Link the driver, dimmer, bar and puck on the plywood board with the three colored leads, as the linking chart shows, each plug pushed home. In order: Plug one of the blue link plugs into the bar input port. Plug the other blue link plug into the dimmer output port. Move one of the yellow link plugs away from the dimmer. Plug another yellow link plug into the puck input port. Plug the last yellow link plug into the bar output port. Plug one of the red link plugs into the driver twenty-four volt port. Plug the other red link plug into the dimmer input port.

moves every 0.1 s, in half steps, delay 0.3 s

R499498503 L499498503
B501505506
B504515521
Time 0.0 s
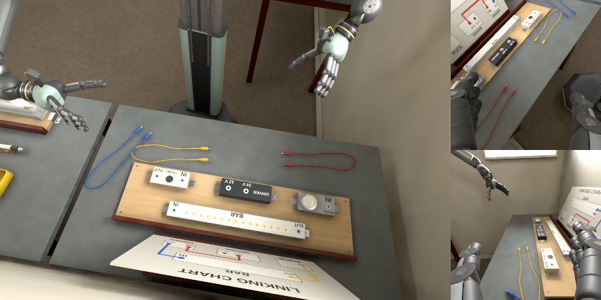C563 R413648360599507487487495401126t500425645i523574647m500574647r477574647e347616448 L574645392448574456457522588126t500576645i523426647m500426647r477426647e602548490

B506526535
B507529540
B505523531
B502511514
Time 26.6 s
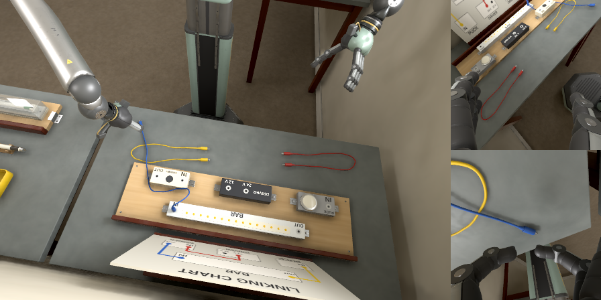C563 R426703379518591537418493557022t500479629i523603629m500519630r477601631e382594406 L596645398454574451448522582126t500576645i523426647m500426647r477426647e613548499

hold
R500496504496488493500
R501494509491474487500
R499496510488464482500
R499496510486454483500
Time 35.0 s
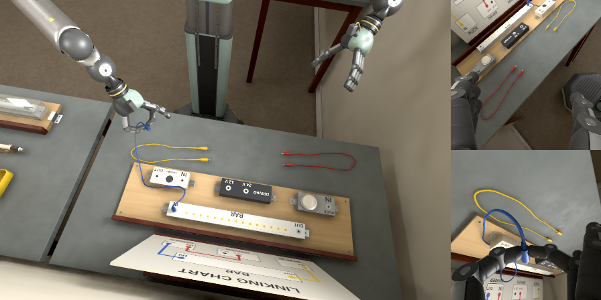C563 R445685363542586472579481558005t500486629i523589640m500509631r477578645e358603430 L596645398454574451448522582126t500576645i523426647m500426647r477426647e613549499

R509498473523572454500e495534522
R509500473524570452500e499536520
R509500473525566450500
R509502473527564447500
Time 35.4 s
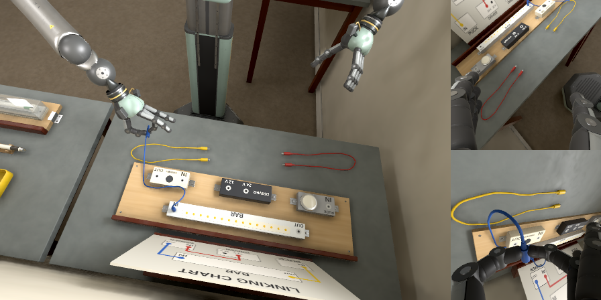C563 R448685357549577459585448504005t500486629i523589640m500509631r477578645e357610434 L596645398454574451448522582126t500576645i523426647m500426647r477426647e613549498

R510502472528564444500
R508502471528562444500
R508502471530558443500
R506504472530556440500
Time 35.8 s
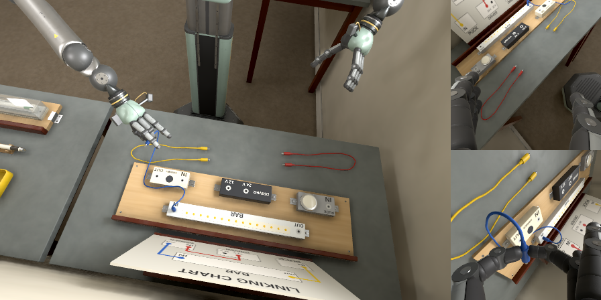C563 R450685350553567448549426454005t500486629i523589640m500509631r477578645e358619438 L596645398454574451448522582126t500576645i523426647m500426647r477426647e613549498

R506506472531554437500
R506508472531552437500e519542511
R505508471532550434500e524542511
R507510470530546433500e529546512
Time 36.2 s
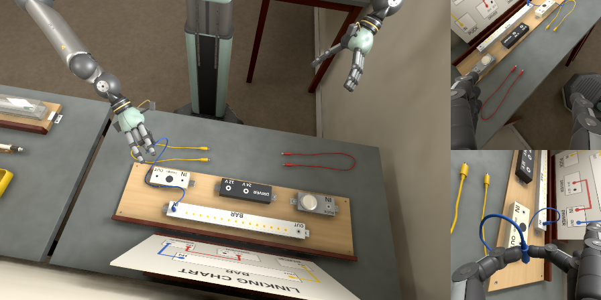C563 R452686343555556438488432428005t500486629i523589640m500509631r477578645e361629441 L596645398454574451448522582126t500576645i523426647m500426647r477426647e613549498

R504514469530542436500
R504516469525534446500
R502518470520526456500
R502522473512516471500
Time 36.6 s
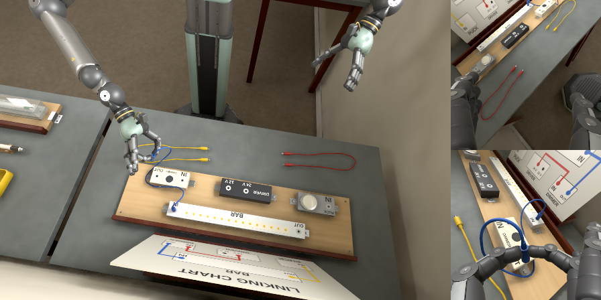C563 R454688334556543429431476431005t500486629i523589640m500509631r477578645e367638444 L596645398454574451448522582126t500576645i523426647m500426647r477426647e613548498

R500524478505508485500t500520485m500469473r500499501
R499520487501504494500t500517488i500498501m500473478r500496502
R497516492t500514491i500496502m500477483r500493503
R498508497t500510493i500498501m500482488r500495502
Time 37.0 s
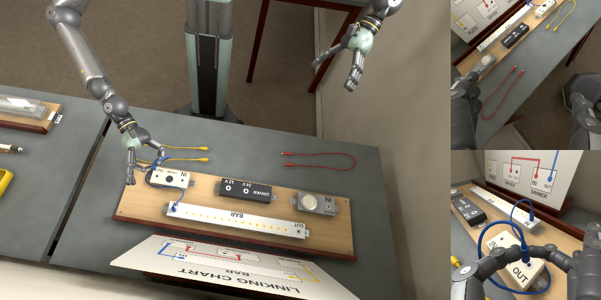C563 R454693328556537426420501440005t500486629i523589640m500509631r477578645e374645443 L596645398454574451448522582126t500576645i523426647m500426647r477426647e613548498

R499502503i500497501r500499500
Ri500497501r500503499
hold
Ri500496502r500503499
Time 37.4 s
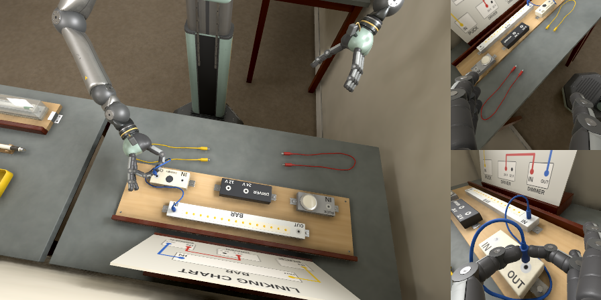C563 R454696326555537425419501441005t500486629i523585642m500509631r477573647e376646442 L596645398454574451448522582126t500576645i523426647m500426647r477426647e613548498

R498500504495500496500
R494502506489500490500i500496502r500502499
R494504509485500488500
R495504508482500488500
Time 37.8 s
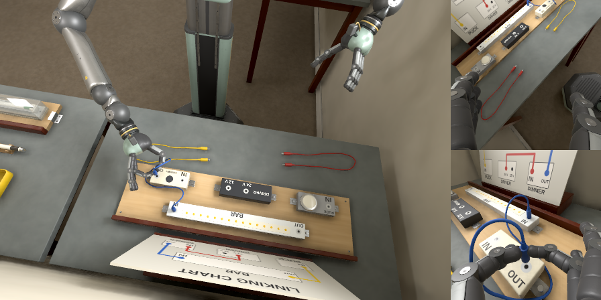C563 R454696327556535425419501441006t500486629i523581644m500509631r477576646e376646443 L596645398454574451448522582126t500576645i523426647m500426647r477426647e613548498

R497504507486500490500
R498504504491500494500
R498502504495500496500
hold
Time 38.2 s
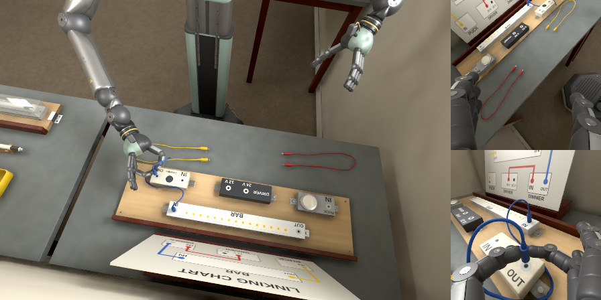C563 R453697328558521422420501440006t500486629i523578645m500509631r477577645e378650446 L596645398454574451448522582126t500576645i523426647m500426647r477426647e613548498

R498498501
hold
hold
R500502500503500501500
R500508500504500502500
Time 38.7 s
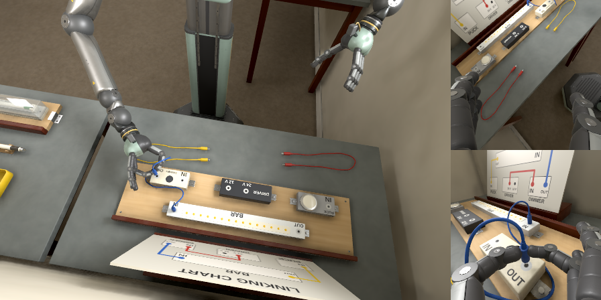C563 R453697328559519421420501440006t500486629i523578645m500509631r477577645e379651447 L596645398454574451448522582126t500576645i523426647m500426647r477426647e613548498

R500510500
R499510503e500498493
R499508503e501500494
R497510502e506502498
R498514504t500512493m500481487e507504500
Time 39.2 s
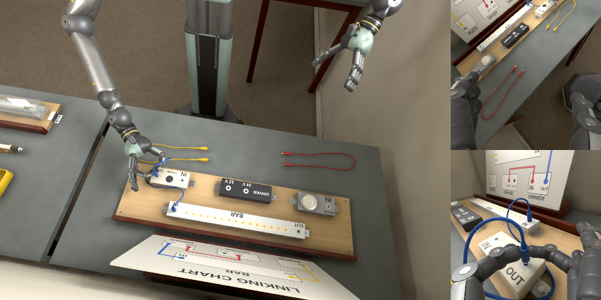C563 R454699327559521422420502440006t500486629i523578645m500509631r477577645e379651446 L596645398454574451448522582126t500576645i523426647m500426647r477426647e613548498

R498518504t500514491m500478483
R498522504503502501500t500516489m500475480
R496524505t500518487m500473477
R496524505503500501500t500519486m500470474
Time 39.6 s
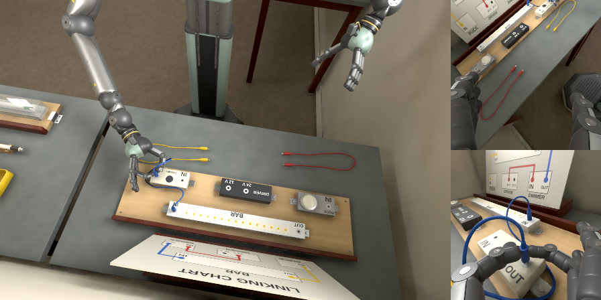C563 R454700327559521422420501440006t500486629i523578645m500509631r477577645e380651445 L596645398454574450448522582126t500576645i523426647m500426647r477426647e613549498

Rt500521484m500468471
hold
Ri500499500
hold
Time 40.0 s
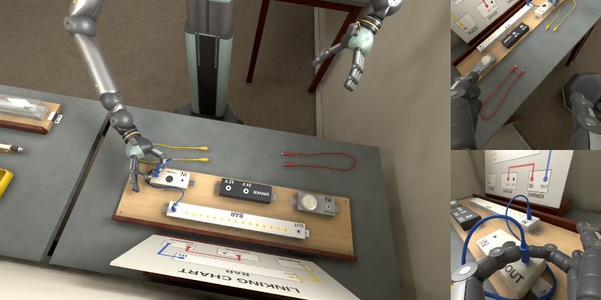C563 R454702327558521422420502441005t500486629i523578645m500509631r477577645e381652445 L596645398454573450448522582126t500576645i523426647m500426647r477426647e613549498

R496508505 L498498501
R496504505
R496500505
R498498504
